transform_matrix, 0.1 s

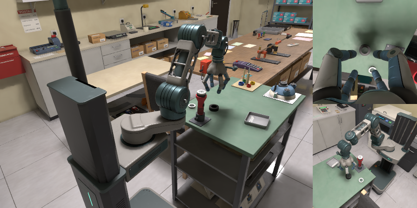R 618 -75 147, 0 0 -100, -79 61 0, 69, tips 0 -44 158, 44 0 157, 0 44 157, -44 0 158. Base. Camera -414 -586 690, 62 60 -49, 67 -74 -6
matrix: -0.611 -0.791 0.004 0.618 -0.791 0.611 -0.001 -0.075 -0.002 -0.003 -1.000 0.147; gripper: 0.069; thumb: 0.000 -0.044 0.158; index: 0.044 0.000 0.157; middle: 0.000 0.044 0.157; ring: -0.044 0.000 0.158
base: 0.000 0.000 0.000

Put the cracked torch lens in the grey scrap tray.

matrix: -0.611 -0.792 -0.003 0.605 -0.792 0.611 -0.001 -0.075 0.003 0.002 -1.000 0.198; thumb: 0.000 -0.043 0.158; middle: 0.000 0.045 0.157
